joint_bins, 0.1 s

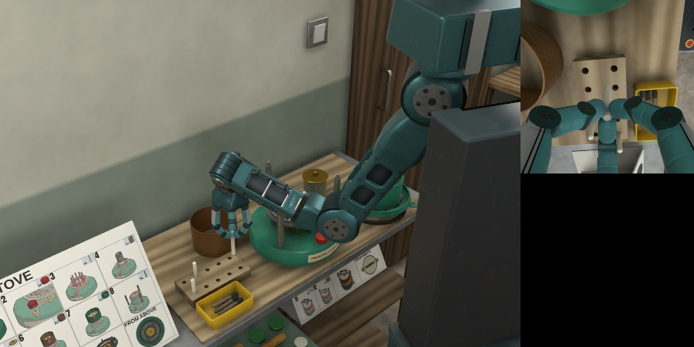R joints -56 20 94 -36 -94 -121, 378 320 160, 1 1 -100, -98 20 0, 5, tips 0 -11 152, 9 5 151, -10 6 151. Torso joints 813. Base. Camera -667 501 1008, 82 -20 -54, -26 -97 -3

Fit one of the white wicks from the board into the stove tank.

138 129 133 127 122 126 0 128 128 128 128 128 128 128 128 128 128 128 128 128
